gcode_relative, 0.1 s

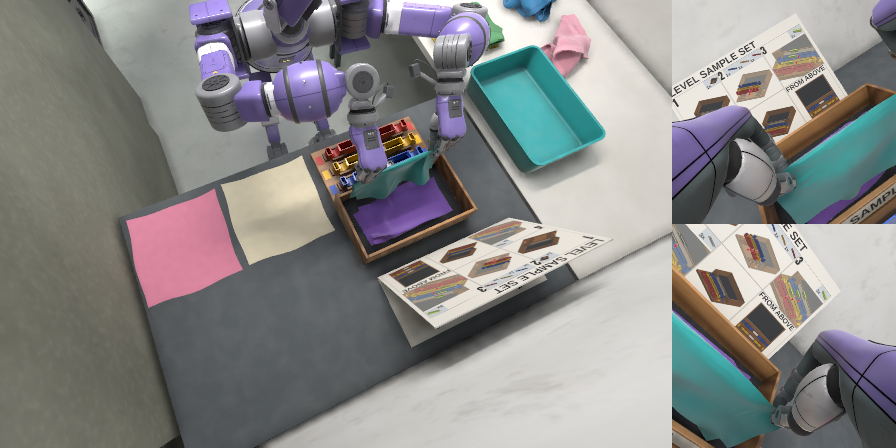R 595 49 172, 16 -24 -96, 98 11 14, 0, tips 14 37 125, 17 50 125, 7 45 63, -10 43 55. L 565 246 161, 13 -15 -98, -99 3 -14, 0, tips 17 -46 122, 17 -60 124, 7 -45 63, -10 -43 56. Base. Camera 916 -158 933, -29 13 -95, 31 95 4

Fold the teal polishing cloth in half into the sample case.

G4 P0
